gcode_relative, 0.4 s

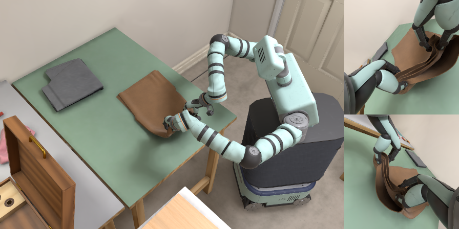R 592 73 97, 7 8 -99, 88 -47 3, 0, tips 16 39 101, 23 49 105, 3 49 104. L 688 140 95, -1 -1 -100, -56 83 0, 0, tips 12 -37 102, 18 -50 105, 3 -49 104. Base. Camera 809 1086 1392, -8 -62 -78, -99 12 1

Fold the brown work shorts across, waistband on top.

T1 G91 G1 X6.9 Y-10.3 Z18.0 A3.5 B2.5 C0.1 S0.0
T1 M100 (middle) 0.6 -1.0 -0.1
T2 G91 G1 X8.0 Y-10.5 Z18.2 A3.5 B2.3 C0.3 S0.0
T2 M100 (thumb) -0.2 -1.4 -0.6
